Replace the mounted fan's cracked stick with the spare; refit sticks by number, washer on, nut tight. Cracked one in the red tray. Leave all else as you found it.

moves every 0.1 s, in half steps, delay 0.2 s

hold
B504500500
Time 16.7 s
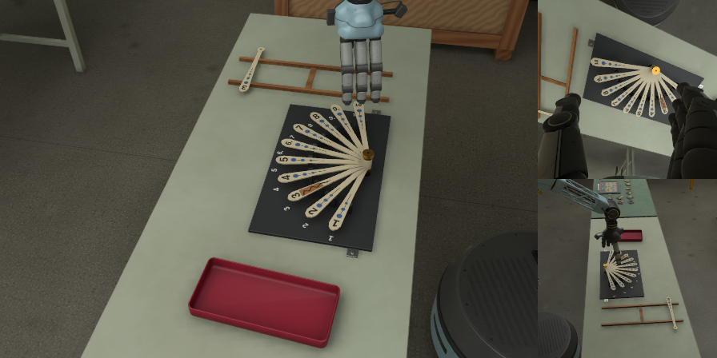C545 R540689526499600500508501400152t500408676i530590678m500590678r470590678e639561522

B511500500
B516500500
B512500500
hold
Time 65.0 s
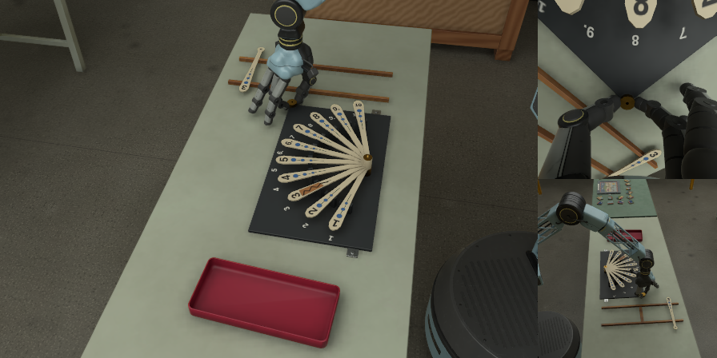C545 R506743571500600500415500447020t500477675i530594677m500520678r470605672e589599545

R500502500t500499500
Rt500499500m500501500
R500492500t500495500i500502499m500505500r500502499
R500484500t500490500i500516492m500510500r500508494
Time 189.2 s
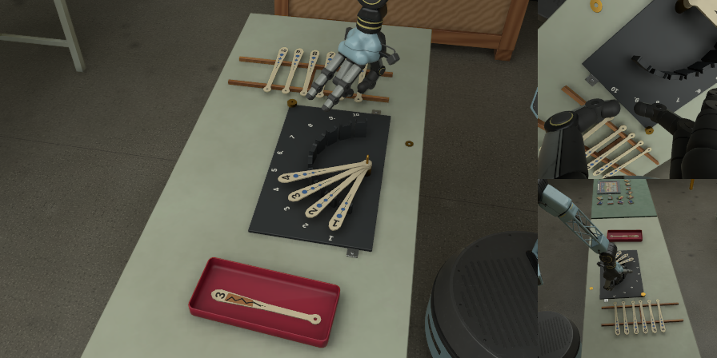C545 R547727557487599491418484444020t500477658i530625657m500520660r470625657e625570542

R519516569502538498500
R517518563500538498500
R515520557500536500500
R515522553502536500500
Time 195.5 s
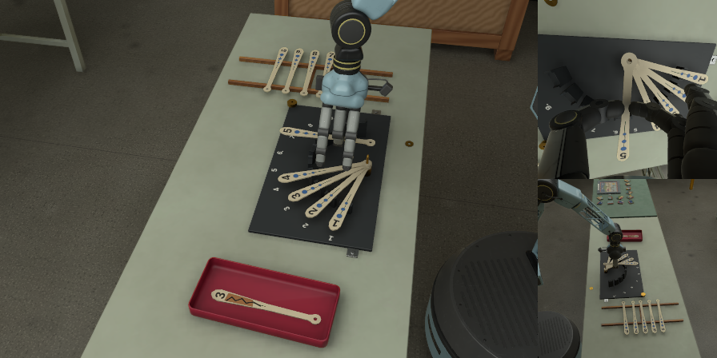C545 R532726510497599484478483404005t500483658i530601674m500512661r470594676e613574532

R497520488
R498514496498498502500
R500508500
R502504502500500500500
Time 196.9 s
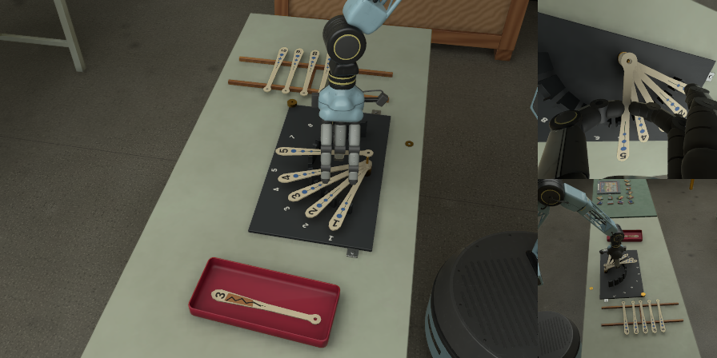C545 R531731505499599483493483402005t500483658i530601674m500512661r470594676e607578534

R500504500
Rm500492495
hold
R500500500
hold
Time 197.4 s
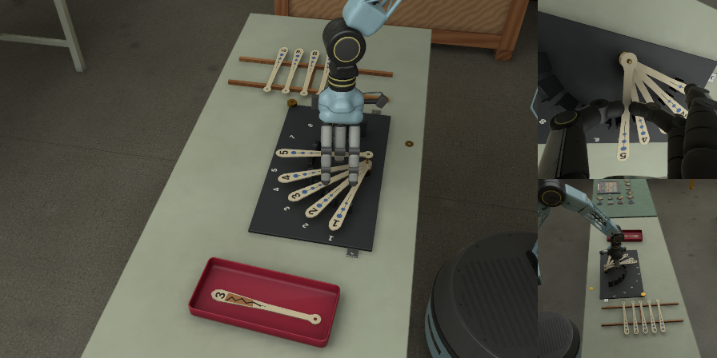C545 R531733505499599483493483402005t500483658i530601674m500512660r470594676e606579534

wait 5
R500502500
R500504500
R500506500
R500508500
R500512500
R500516498
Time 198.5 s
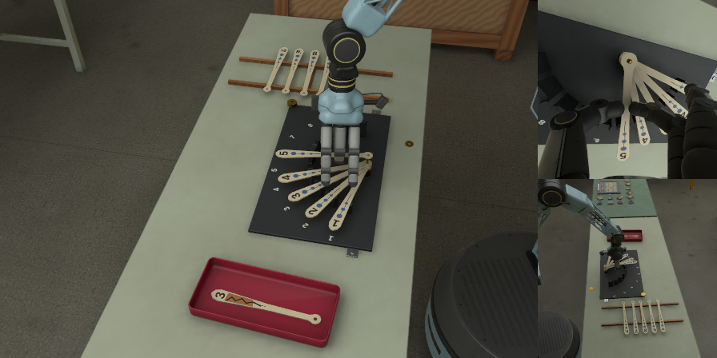C545 R531733505499599483493483402005t500483658i530601674m500512660r470594676e606579534

R500518498
R500516500
R500510500
R500506500
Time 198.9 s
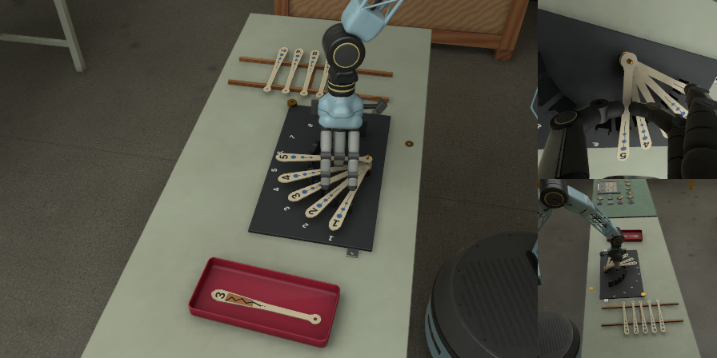C545 R531736505499599483493483402005t500483658i530601674m500512660r470594676e604581534

hold
Rt500503499m500491494
hold
hold
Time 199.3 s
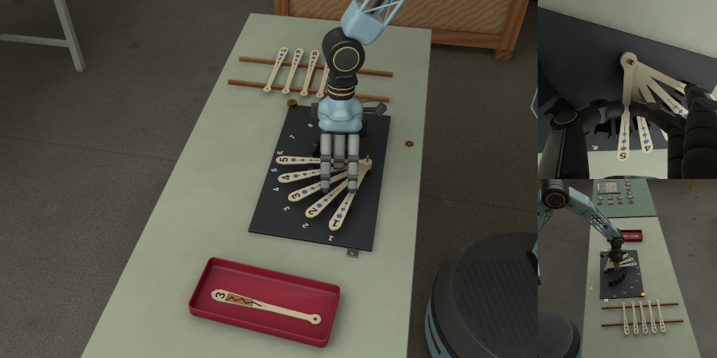C545 R531738505499599483493483402005t500483658i530601674m500512660r470594676e603582534

hold
Rt500502499m500496497
R502502500t500500499m500500501
Rt500499500m500501500
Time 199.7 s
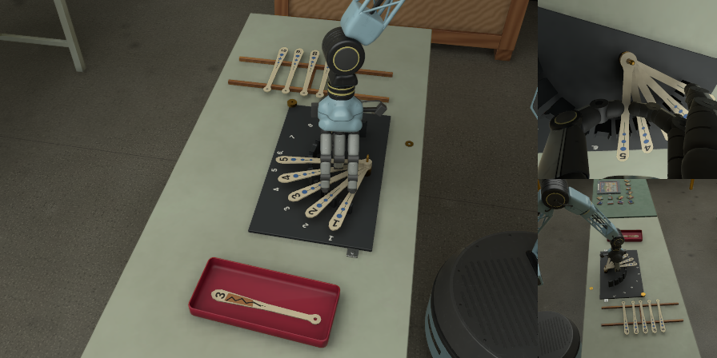C545 R531738505499599483493483402005t500483659i530601674m500512660r470594676e603582534

hold
R500500502t500498500m500502499
Rt500497500i500507496m500504500r500509496
R500500502t500494500i500513491m500507500r500519490
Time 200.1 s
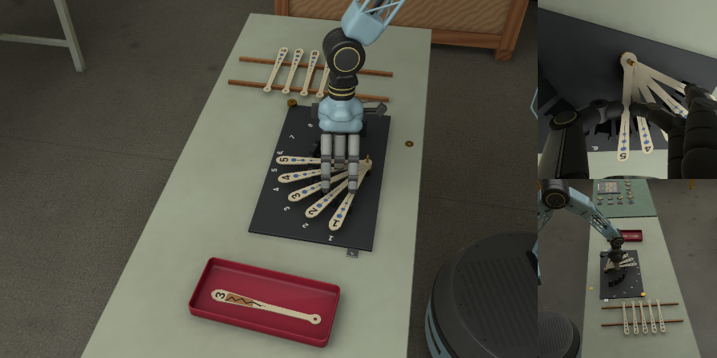C545 R531738505499599483493483402006t500483658i530601674m500512660r470594676e603582534

R500496502t500496499i500517488r500520488
R500486502500502500500i500513490m500504500r500516489
R500476504500504500500i500511491r500512491
R501470512500512500500i500507494r500509493
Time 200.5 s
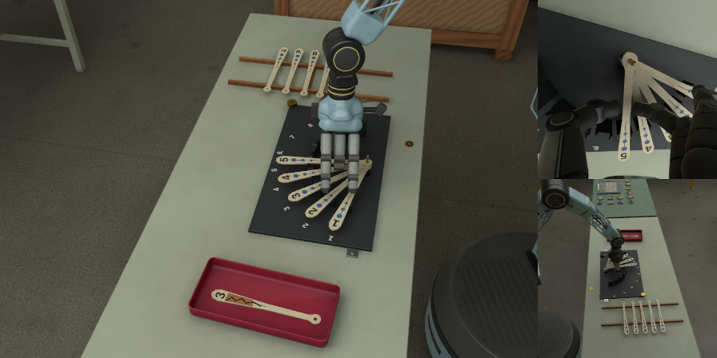C545 R531738505499599483493483402017t500478658i530612667m500518660r470611668e603582535

R503470524500524500500i500505496
R506474534502532500500t500500501
R508478544502536498500r500501499
R508482552500536498500r500501499
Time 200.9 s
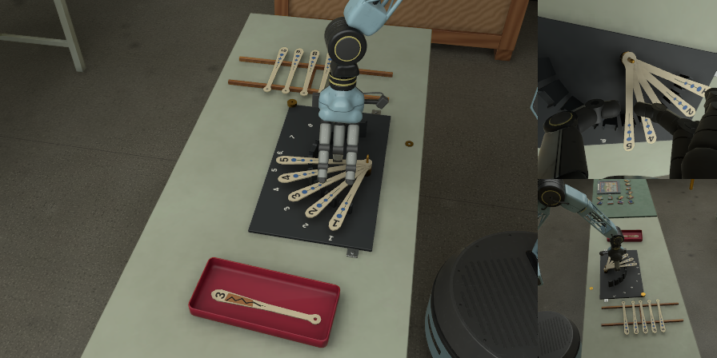C545 R531733508497599483484483403019t500477657i530623658m500520660r470623658e607578534

R507486560500536500500
R509488567500538500500
R511488571502538500500
R512492579502536498500
